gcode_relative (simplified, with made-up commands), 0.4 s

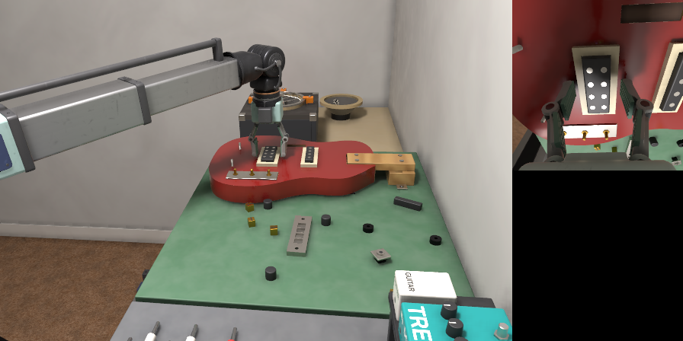R 715 -555 70, 0 0 -100, 0 -100 0, 59. Base. Camera -322 -708 526, 88 16 -44, 16 -99 -5

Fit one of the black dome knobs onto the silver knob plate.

G91 G1 X-14.6 Y-1.6 Z34.4 A0.4 B0.2 C1.0 S31.2
